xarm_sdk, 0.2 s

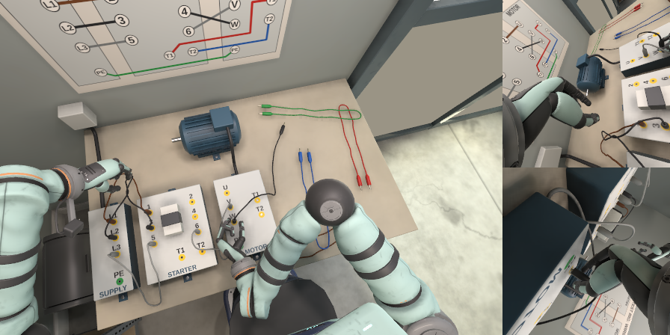R 409 70 80, 81 -47 -35, 50 87 -2, 12, tips 13 22 104, 14 57 105, 5 36 61. L 549 299 227, 0 0 -100, -61 79 0, 10, tips 13 -23 104, 13 -55 106, 6 -37 62. Base. Camera 331 86 781, 30 -14 -94, -27 -96 6
right.set_servo_cartesian([408.8, 69.6, 79.9, -176.1, 69.7, 153.9])
right.set_gripper_position(124)
right.move_thumb(13.1, 22.0, 104.4)
right.move_index(13.6, 56.7, 105.4)
right.move_middle(4.9, 36.2, 61.3)
left.set_servo_cartesian([549.2, 298.7, 227.4, -179.9, 0.1, -142.1])
left.set_gripper_position(108)
left.move_thumb(12.8, -22.9, 104.4)
left.move_index(12.7, -55.1, 105.5)
left.move_middle(5.6, -36.6, 62.2)
base.move(0.0, 0.0, 0.0)

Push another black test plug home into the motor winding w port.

right.set_servo_cartesian([408.6, 70.0, 80.0, -175.9, 69.7, 154.1])
right.set_gripper_position(122)
right.move_thumb(12.7, 21.5, 104.7)
right.move_index(12.6, 57.2, 105.4)
right.move_middle(5.0, 36.1, 62.2)
left.set_servo_cartesian([549.1, 298.8, 227.2, -179.9, 0.1, -142.1])
left.set_gripper_position(107)
left.move_thumb(12.7, -23.0, 104.4)
left.move_index(12.6, -54.9, 105.5)
left.move_middle(5.5, -36.6, 62.4)
